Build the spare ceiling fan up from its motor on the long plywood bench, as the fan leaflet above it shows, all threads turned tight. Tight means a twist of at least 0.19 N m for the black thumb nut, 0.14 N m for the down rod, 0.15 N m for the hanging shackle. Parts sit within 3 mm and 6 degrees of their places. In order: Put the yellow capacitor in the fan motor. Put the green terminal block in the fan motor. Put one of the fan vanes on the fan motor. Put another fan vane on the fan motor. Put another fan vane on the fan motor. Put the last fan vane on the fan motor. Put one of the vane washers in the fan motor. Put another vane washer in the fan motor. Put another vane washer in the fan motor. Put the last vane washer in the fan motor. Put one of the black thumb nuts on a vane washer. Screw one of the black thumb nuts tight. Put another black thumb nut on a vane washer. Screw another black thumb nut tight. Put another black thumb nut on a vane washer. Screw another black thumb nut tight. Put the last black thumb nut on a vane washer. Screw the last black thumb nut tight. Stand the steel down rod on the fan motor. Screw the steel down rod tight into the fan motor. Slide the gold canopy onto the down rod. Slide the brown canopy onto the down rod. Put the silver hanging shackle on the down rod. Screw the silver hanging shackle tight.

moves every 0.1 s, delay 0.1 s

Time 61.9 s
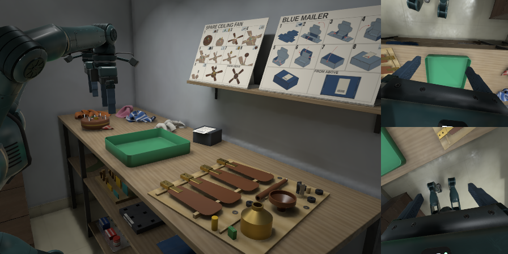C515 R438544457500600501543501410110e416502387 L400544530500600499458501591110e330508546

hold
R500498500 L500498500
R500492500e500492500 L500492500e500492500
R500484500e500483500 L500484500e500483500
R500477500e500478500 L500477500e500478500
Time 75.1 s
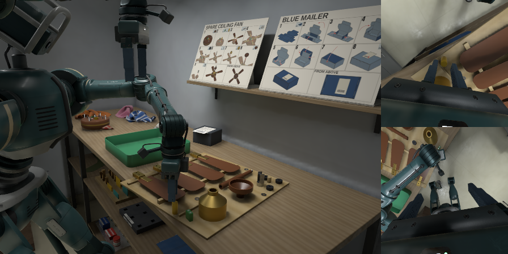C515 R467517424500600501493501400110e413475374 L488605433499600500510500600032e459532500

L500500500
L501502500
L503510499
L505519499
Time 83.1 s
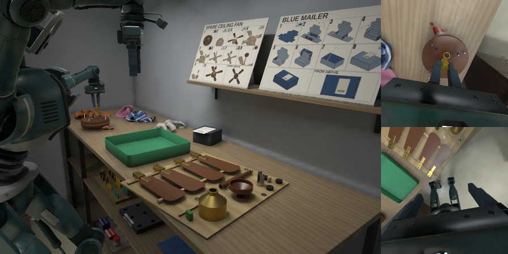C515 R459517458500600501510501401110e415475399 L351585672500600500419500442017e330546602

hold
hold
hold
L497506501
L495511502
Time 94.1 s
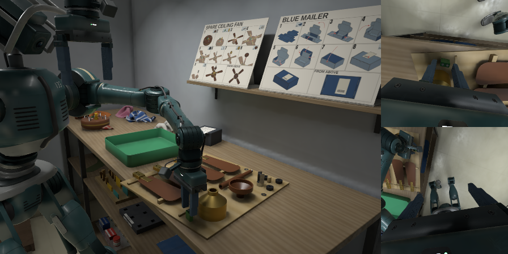C515 R445517401501600501461501408110e378475370 L500612425500600501452499588038e471542492

L500507500
hold
hold
L500499500500500500462
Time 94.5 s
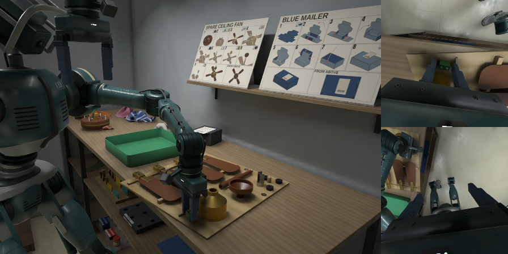C515 R445517401500600501461501408110e378475370 L500616426500600501452500587038e471544492

hold
L500500500
hold
hold
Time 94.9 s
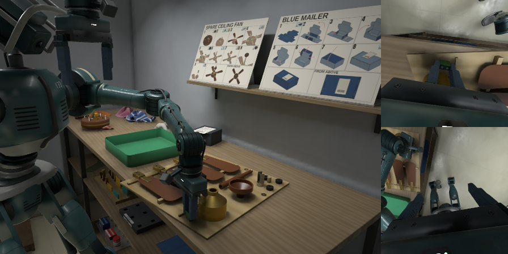C515 R445517401501600501461501408110e378475370 L500616426500600500452500587023e471544492

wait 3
L500483500
L500465500e502479505
L500451500e502473504
L499449500e500474504
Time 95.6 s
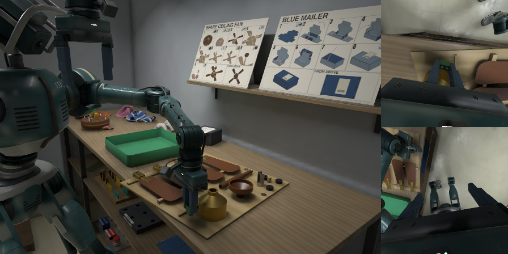C515 R445517401500600501461501408110e378475370 L501606426500600500452500587023e471537494

L500454500e499476502
L500465501
L500480500
L500494500
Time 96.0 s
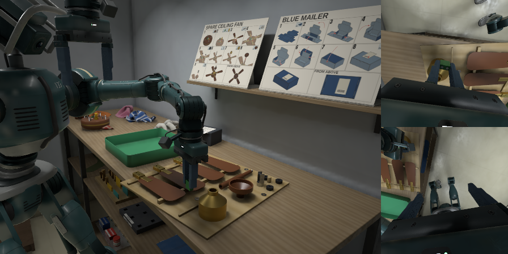C515 R445517400500600501461501408110e378475370 L501588426500600500451500587023e471530494

hold
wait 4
L499500499
hold
hold
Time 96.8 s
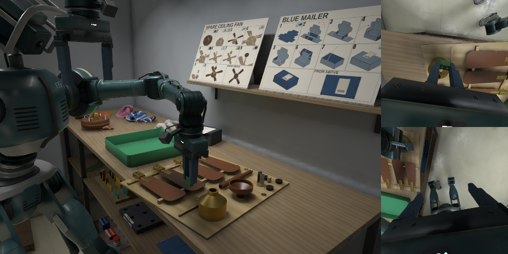C515 R445517401500600501461501408110e378475370 L500588425500600500451500587023e471530494

hold
B498501505
B494504519
B488509537
